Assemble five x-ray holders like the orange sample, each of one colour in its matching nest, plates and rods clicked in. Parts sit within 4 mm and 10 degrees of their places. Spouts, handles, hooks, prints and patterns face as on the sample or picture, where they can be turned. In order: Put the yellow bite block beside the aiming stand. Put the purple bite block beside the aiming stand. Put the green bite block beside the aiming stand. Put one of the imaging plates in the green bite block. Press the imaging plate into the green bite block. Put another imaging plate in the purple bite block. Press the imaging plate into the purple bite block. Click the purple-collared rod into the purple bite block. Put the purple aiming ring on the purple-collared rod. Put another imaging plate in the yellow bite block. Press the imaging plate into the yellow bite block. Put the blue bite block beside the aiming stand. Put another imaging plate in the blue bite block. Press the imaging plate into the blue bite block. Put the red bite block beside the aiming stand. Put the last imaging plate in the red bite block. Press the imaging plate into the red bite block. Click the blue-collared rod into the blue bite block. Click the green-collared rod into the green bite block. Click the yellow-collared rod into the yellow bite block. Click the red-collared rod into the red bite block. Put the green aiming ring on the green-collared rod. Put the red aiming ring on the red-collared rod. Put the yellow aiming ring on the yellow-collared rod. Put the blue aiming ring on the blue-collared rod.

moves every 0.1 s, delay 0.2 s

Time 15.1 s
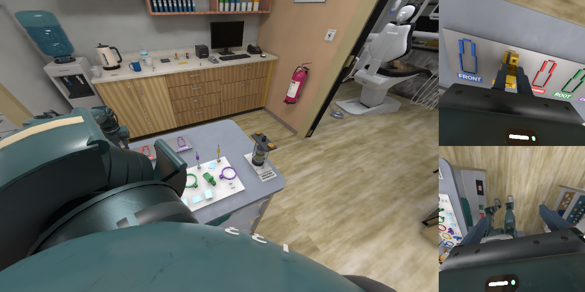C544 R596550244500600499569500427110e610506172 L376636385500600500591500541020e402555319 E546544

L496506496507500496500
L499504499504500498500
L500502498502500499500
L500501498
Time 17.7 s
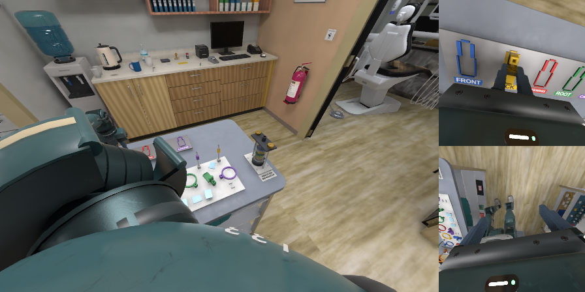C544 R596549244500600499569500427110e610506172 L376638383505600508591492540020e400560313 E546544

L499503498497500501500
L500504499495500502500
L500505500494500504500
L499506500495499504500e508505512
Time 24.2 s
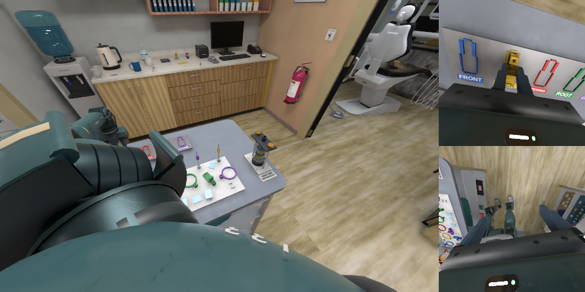C544 R596549244500600499569500427110e610506171 L376637383502600503591497541020e402564315 E546544

L500503499
L499502497
L499502498498500501500
L499504499495500503500
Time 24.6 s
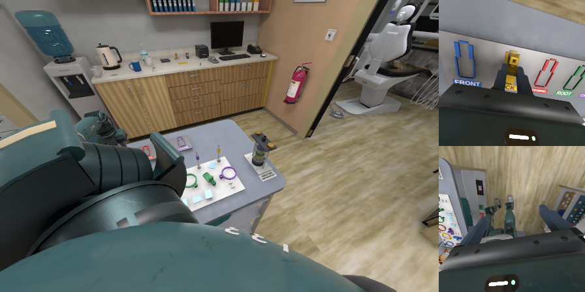C544 R596549244500600499569500427110e610506172 L376639383506599509592491539020e401566311 E546544

L500505500493500504500
L499506500494499504500
hold
hold
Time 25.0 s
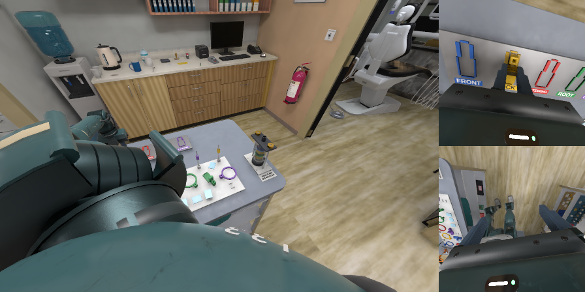C544 R596550244500600499569500427110e610506172 L376639383503600503592496539020e403565315 E546544

L498506499499500500500
hold
hold
L499503499499499499500
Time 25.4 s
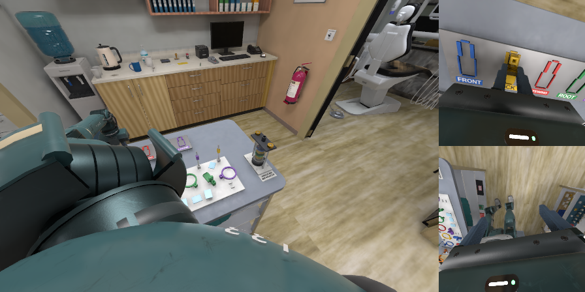C543 R596550244500600499569500427110e610506172 L376639384502600502592498539020e404564317 E546544

L498501499500499498500
hold
hold
L500503499499500501500
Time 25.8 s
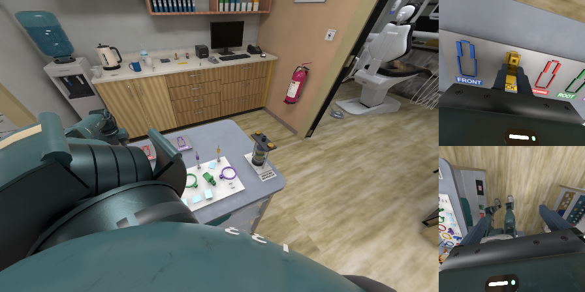C544 R596549244500600499569500427110e610506172 L375639383503600502592496540020e404564317 E546544

L501504500498500502500
L501502500499500502500
hold
hold
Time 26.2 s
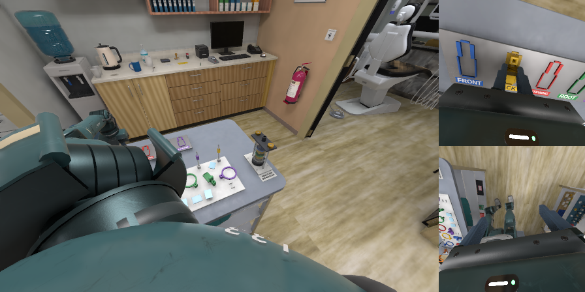C544 R596549244500600499569500427110e610506172 L376640383502600501592498540020e404565317 E546544

hold
L500501500500500500511
hold
hold
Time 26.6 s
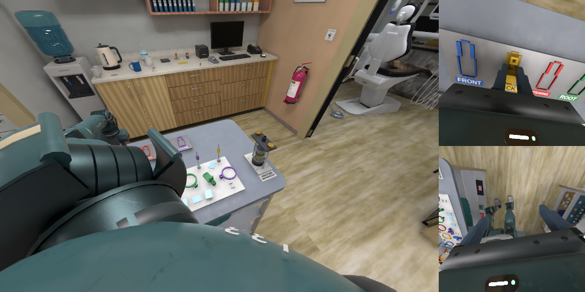C544 R596549244500600499569500427110e610506172 L376640383501600501592499540020e404565317 E546544

hold
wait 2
L501487500500500500504e496499497
L502473500500501500500
L504458496499506500500
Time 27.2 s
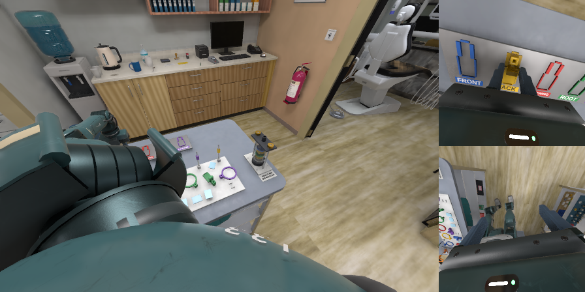C544 R596549244500600499569500427110e610506172 L376641383501600501592499540031e404565317 E546544

L510449492499513500500
L519448484499519499500e482490471
L527453476499524499500e484498466
L535465468500526500500e486503462
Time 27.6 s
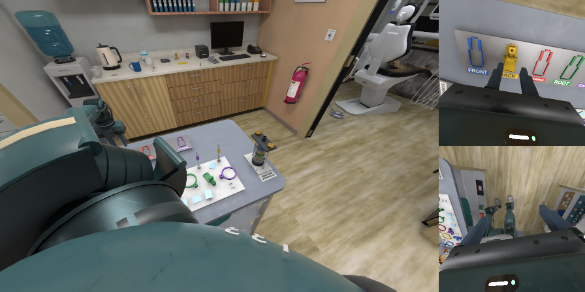C544 R596550244500600499569500427110e610506172 L377624382501600500595499532035e398559310 E546544

L542476462500527500500e488503461
L546488458499527499500e489497461
L548497456499527499500e490489464
L549503456499527499500e491483467
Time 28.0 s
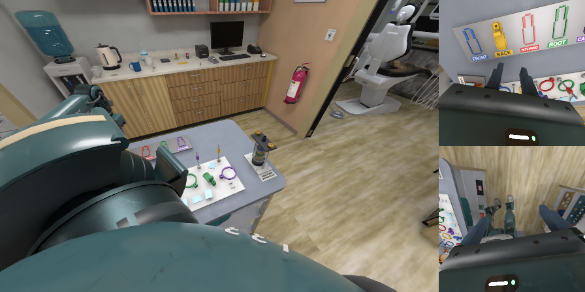C544 R596549244500600499569500427110e610506172 L391607369500600501600500495035e392559295 E546544

L549506455499527499500e494487470
L548508455499527499500e496488474
L548508456499526498500e497484480
L548511457499526498500e496474487
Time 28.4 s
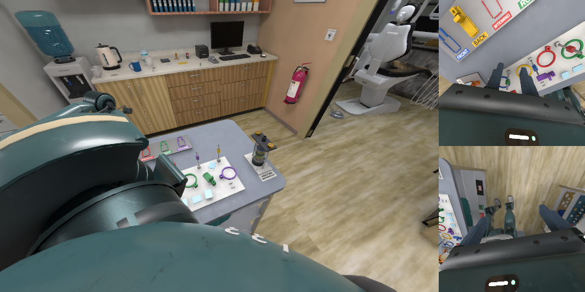C544 R596549244500600499569500427110e610506172 L411607351499600501590501457035e388554280 E546544

L547516457499527499500e497462501
L545524459499527499500e498459515
L541532462499526498500e502466530
L532540469499521498500
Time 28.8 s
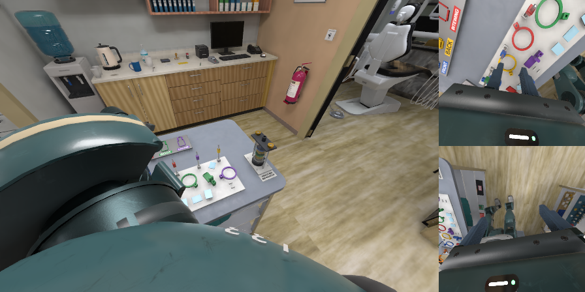C544 R596549244500600499569500427110e610506172 L433612331498600501563501423035e386538277 E546544

L522544478499516499500
L512538488500510499500
L504527496
L500513499e504501512
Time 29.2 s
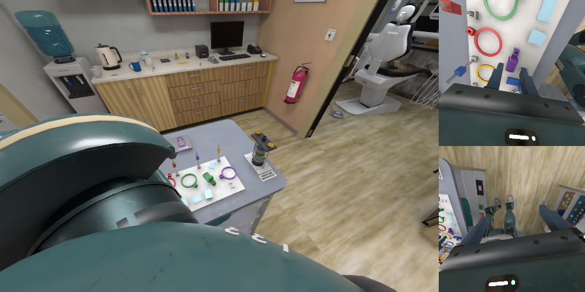C544 R596549244500600499569500427110e610506172 L444627321499600500541500409035e388536289 E546544

L500504499
hold
hold
L498505501500501500500
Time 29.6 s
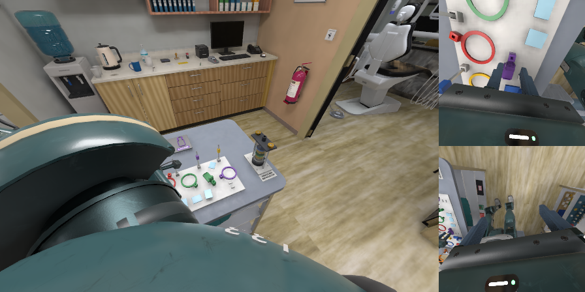C544 R596549244500600499569500427110e610506172 L445634320500600500538500407035e389536295 E546544

L496511500501501500500e502498508
L496513500e504498512
L498512500e505498515
L499509500e505499513
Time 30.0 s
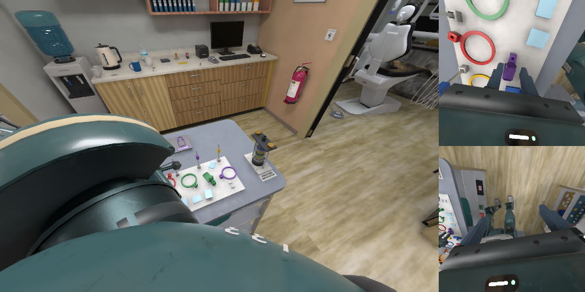C544 R596549244500600499569500427110e610506172 L445637320500600501537501407035e389537297 E546544

L500505500e503498509
Le501498504
L500500500
hold
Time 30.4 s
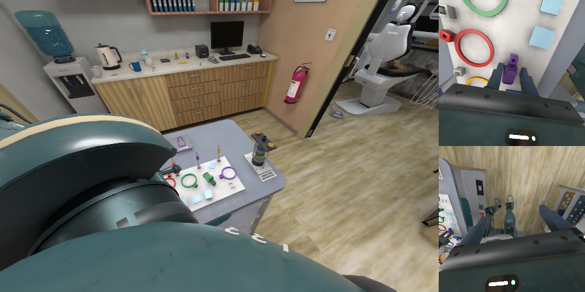C544 R596549244500600499569500427110e610506172 L444641320500600501537501407035e391536302 E546544

L500500500500500500479
hold
hold
hold
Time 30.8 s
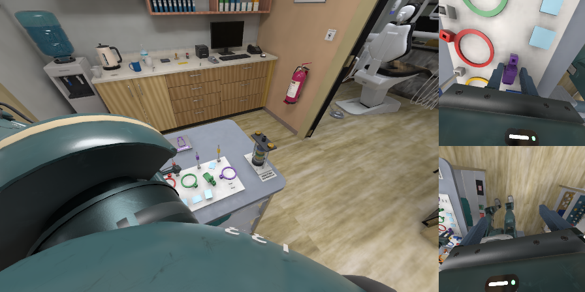C544 R596550244500600499569500427110e610506172 L444641320500600501537501407030e391536302 E546544

hold
L500500500500500500492
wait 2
L500489500e500490498
L500477501500498500500e498481492
L500462503500493500500e495478478
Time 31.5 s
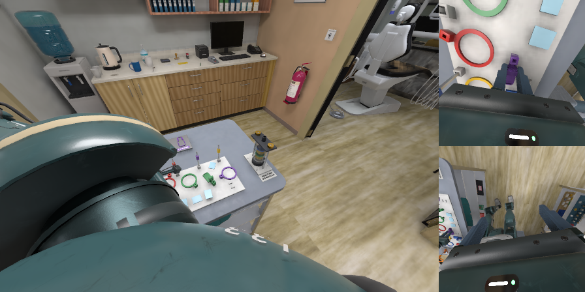C544 R596550244500600499569500427110e610506172 L444641320500600501537501407020e391536302 E546544

L500450508500486500500e494482467
L500444516500480501500e494487468
L500448525499476501500e496496480
L500459539499474500500
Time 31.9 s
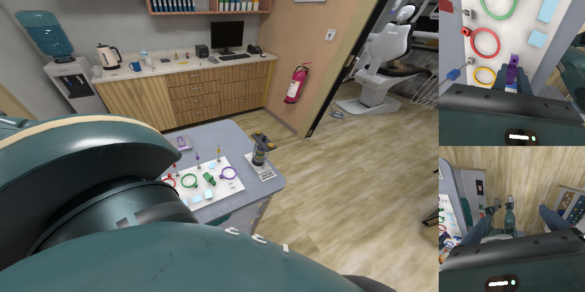C544 R596549244500600499569500427110e610506172 L444625322500600501546501411020e389527293 E546544

L499472551500473500500
L499489558500473500500
L499504561500473500500
L499514561500473500500
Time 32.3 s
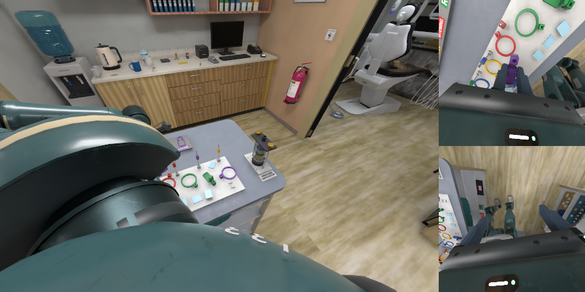C544 R596549244500600499569500427110e610506172 L444607337500600501575501434020e389527292 E546544

L499519560501474501500
L499522559501474501500
L499522559501474501500
L498522558501474501500
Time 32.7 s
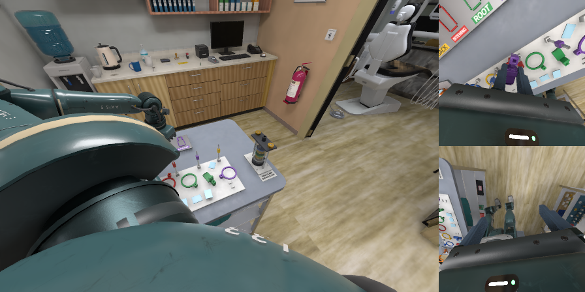C544 R596549244500600499569500427110e610506172 L443612365500600500596500473020e398533315 E546544

L498522558501473501500
L498524558501473501500
L498525556501475501500
L498526552502479500500
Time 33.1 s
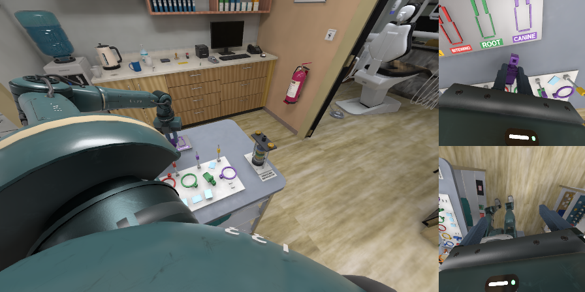C544 R596549244500600499569500427110e610506172 L443620387500600499600500507020e407537328 E546544

L498527545502484501500e547519529
L498525531501491501500e542517522
L499520518
L498512507
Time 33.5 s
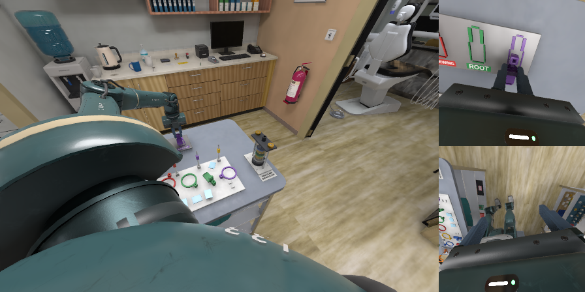C544 R596549244500600499569500427110e610506172 L443631408501600499593500538020e426545342 E546544

L499505502
hold
L500500500
hold
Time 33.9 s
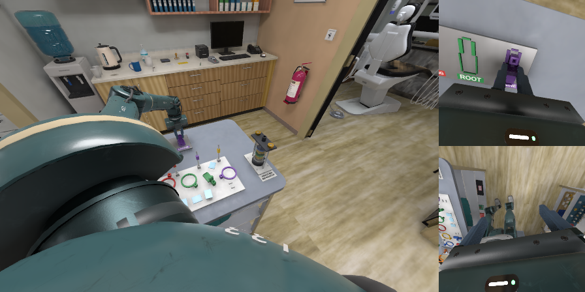C544 R596549244500600499569500427110e610506172 L443637413500600500592500540020e434550346 E546544

L499498501501500500500
L499496503501500499500
L499498502504500497500
L499501501507500496500
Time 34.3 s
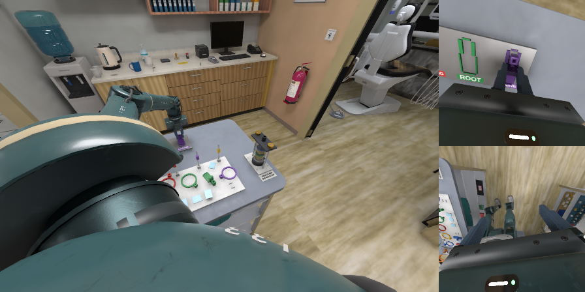C544 R596549244500600499569500427110e610506172 L442637413500600501592500540020e434549346 E546544

L498502499507500497500
L499502499504500498500
L500503498
L499502498
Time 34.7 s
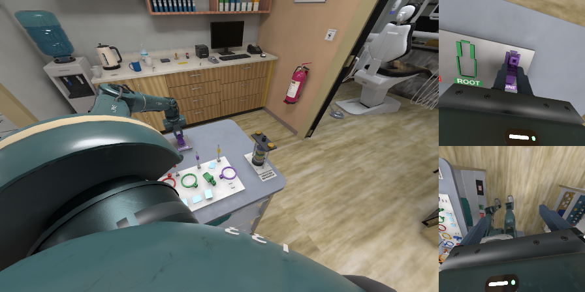C544 R596549244500600499569500427110e610506172 L442637413505599509592492539020e429547344 E546544

L499502498498500501500
L500503499496500502500
L501505501494500503500
L501505501494500503500
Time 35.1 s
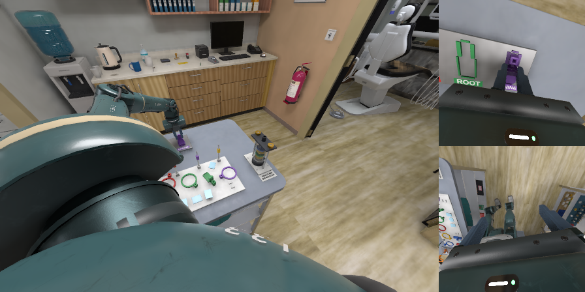C544 R596549244500600499569500427110e610506172 L442637413504600508591493540020e428547343 E546544

L501503501496500502500
hold
hold
hold
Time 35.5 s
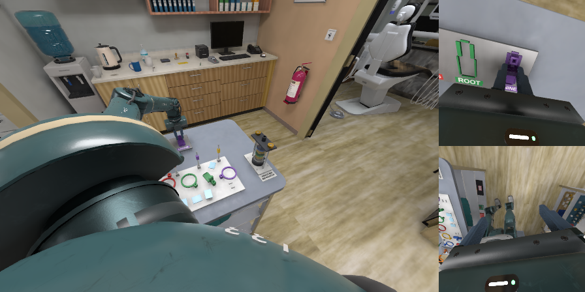C544 R596549244500600499569500427110e610506172 L442639413501600501592499540020e435551346 E546544

L500501500500500500511
hold
L500501500
hold
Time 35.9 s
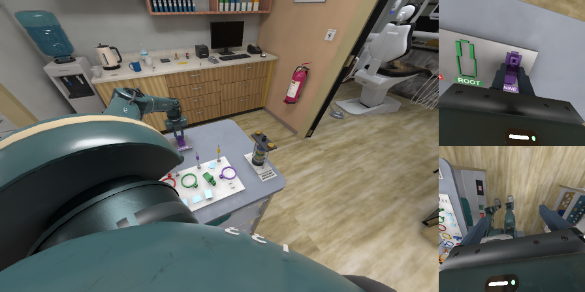C544 R596549244500600499569500427110e610506172 L442639413501600501592499540031e435551346 E546544

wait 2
L500488500500500500504
L501474499
L505460493500499500500
L511453485500498500500
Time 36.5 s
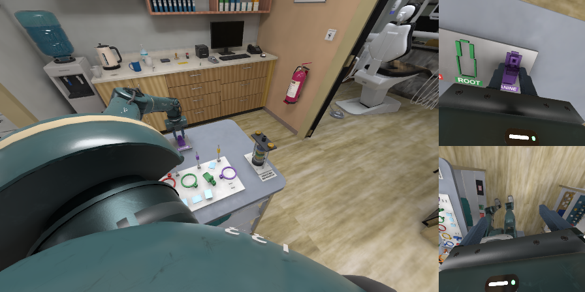C544 R596549244500600499569500427110e610506171 L442638413501600501592499540035e434550346 E546544

L519456473499496500500
L526465462499496500500
L531476455499495500500
L533485452499495500500
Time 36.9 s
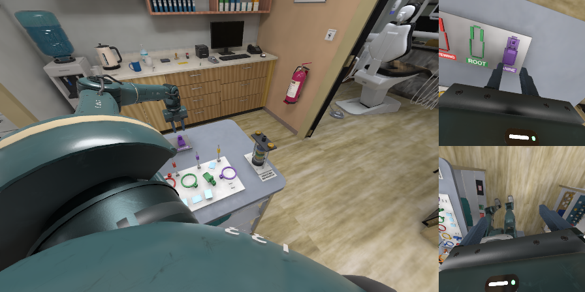C544 R596549244500600499569500427110e610506172 L447620407501600501590499543035e421541340 E546544

L535492450499495500500
L536497449499495500500
L535500449499495500500
L535502449499496499500
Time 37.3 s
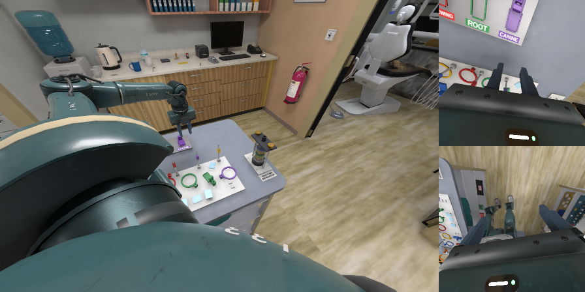C544 R596549244500600499569500427110e610506172 L460612387500600501587499549035e412539333 E546544

L535505449498496499500
L534510450498495500500
L533519452499495500500
L530527456499495500500
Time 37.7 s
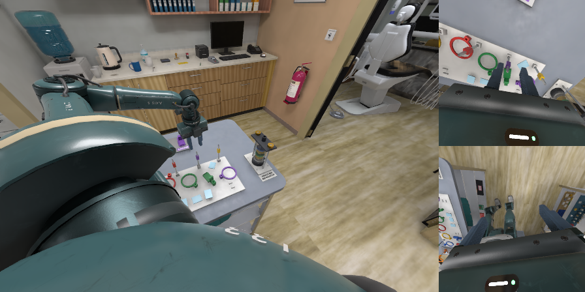C544 R596549244500600499569500427110e610506172 L475612366500600501584499555035e411539332 E546544

L522535466499496500500
L515541476499497500500e523508517
L507536487
L503524497
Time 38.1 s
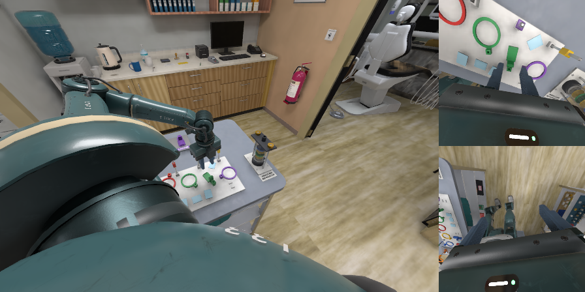C544 R596549244500600499569500427110e610506172 L488623348500600500580500560035e419542338 E546544

L500513499
hold
hold
hold
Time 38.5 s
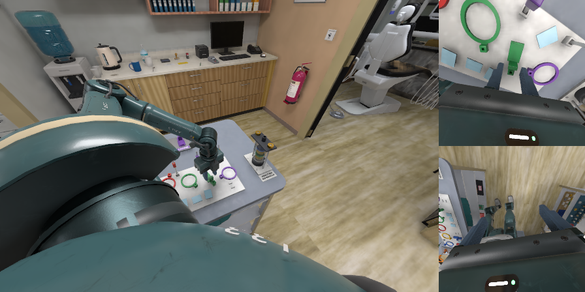C544 R596550244500600499569500427110e610506172 L490635345500600500579501562035e425544342 E546544

hold
L501505501501500500500
L502510501
L502512500
L501511500
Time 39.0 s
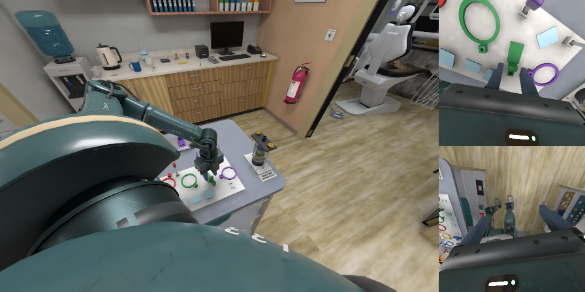C544 R596550244500600499569500427110e610506172 L490636345500600501579500562035e425544342 E546544

L500508500
L500504500
hold
hold
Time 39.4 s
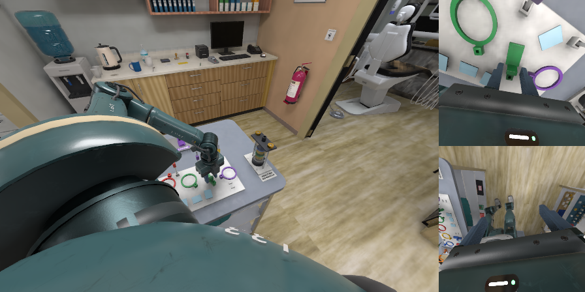C544 R596550244500600499569500427110e610506172 L490640345500600501579500562035e427546343 E546544

L500500500500500500479
hold
hold
hold
hold
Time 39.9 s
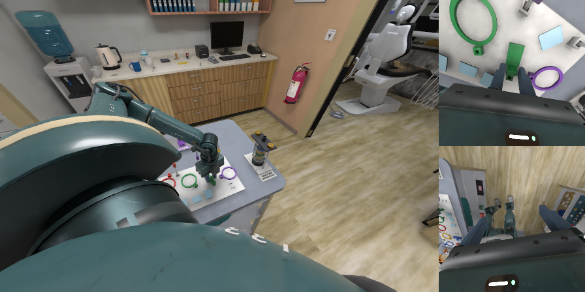C544 R596550244500600499569500427110e610506172 L490640345500600501579500562021e427546343 E546544

hold
L500500500500500500492
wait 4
L500490500
L500478500500503500500
L499464502500513499500
L497455504500523499500
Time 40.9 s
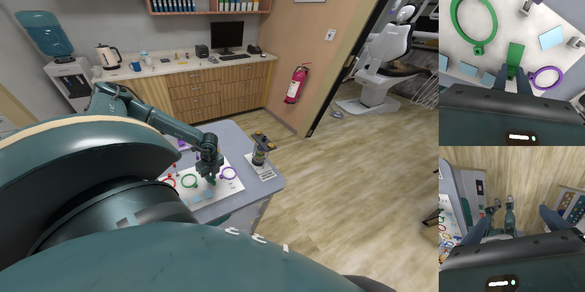C544 R596550244500600499569500427110e610506172 L490639345500600501579500562020e427546343 E546544

L494455506500531500500
L491461508500535500500
L487465512500536500500
L483468515500536500500
